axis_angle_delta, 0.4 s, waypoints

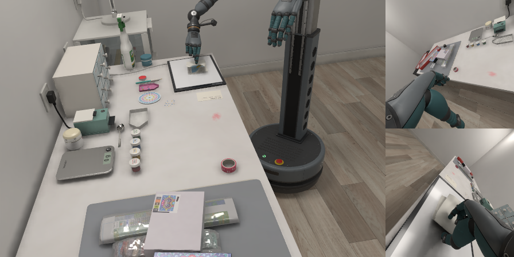R 271 -384 771, 21 1 -98, 74 65 16, 22, tips 15 21 124, 15 73 125, 6 44 74, -10 40 66, -21 39 60. L 477 149 1049, 0 0 -100, -100 0 0, 96, tips 15 12 123, 21 -106 124, 4 -106 125, -13 -107 122, -28 -104 102. Camera 1471 609 1459, -61 -54 -58, -61 78 -9

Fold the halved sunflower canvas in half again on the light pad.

right position: 0.1 0.1 1.2; rotation: 0.65 -0.76 -0.01 15.2; gripper: 3.0; thumb: 0.0 -0.6 0.0; index: 0.0 0.6 0.0; middle: 0.1 0.0 0.0; ring: 0.0 0.0 -0.1; little: 0.0 -0.1 0.0
left position: 0.1 0.0 0.0; rotation: -0.55 -0.76 0.35 0.1
